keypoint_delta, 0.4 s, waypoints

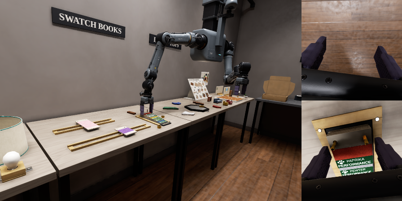R -11 342 1214, 1 100 0, 70 0 71, 85. L 725 159 1287, 0 100 0, 83 0 56, 94. Base. Camera 382, 1 20 98, 100 -6 0

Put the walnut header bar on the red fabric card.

R500485499496500499502501506 L500501500 B500500500
